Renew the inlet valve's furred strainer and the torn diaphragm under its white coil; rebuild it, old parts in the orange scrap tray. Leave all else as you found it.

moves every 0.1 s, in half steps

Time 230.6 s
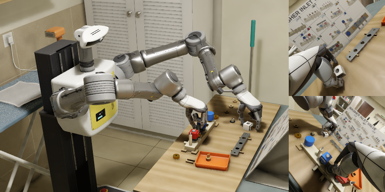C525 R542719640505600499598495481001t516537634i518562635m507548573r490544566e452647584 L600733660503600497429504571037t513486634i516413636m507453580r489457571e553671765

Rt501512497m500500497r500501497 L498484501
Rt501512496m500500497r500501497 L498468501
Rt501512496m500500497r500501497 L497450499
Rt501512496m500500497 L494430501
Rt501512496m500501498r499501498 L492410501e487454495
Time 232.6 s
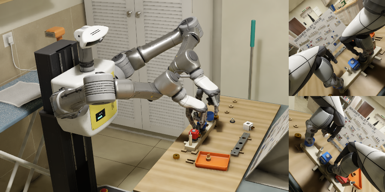C525 R542719640505600499598495481002t516537634i518562635m507549568r489547560e452647584 L555713661504600498426504567037t513486634i516413636m507453580r489457571e547655769

Rt501512497
Rt501512497
Rt501512496
Rt501512496
Rt501512496 L497498499
Rt501512496 L497498497
Rt501512496
Rt501512496
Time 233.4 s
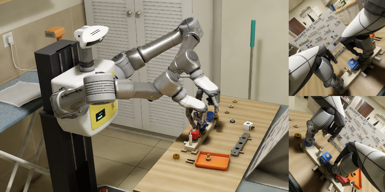C525 R542719640505600499598495481002t516537634i518562635m507549568r489547560e452647584 L555713661503600498426504567037t513486634i516413636m507453580r489457571e547654769

Rt501512496
Rt501512496 Li500502500
Rt501512496 Lt501497501i500505500
Rt501512497 Lt501493501i500508500
Rt501512497 Lt502490501i500510500
Rt501512496 Lt502491500i500511500
Rt501512496 Lt502491500i500511500
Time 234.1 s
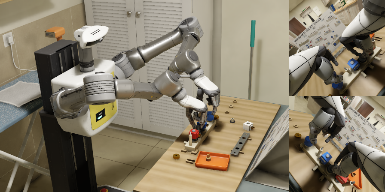C525 R542719640505600499598495481002t516537634i518562635m507549568r489547560e452647584 L555713661503600498426504567022t514476635i517424636m507453580r489457571e547654769

Rt501512496 Lt501491500i500511500
Rt501512496 Lt502490500i500507500
Rt501512496
Rt501512496 Lt500496498i501507498r500500499
Rt500512496 Lt500499500i500503500r499500500
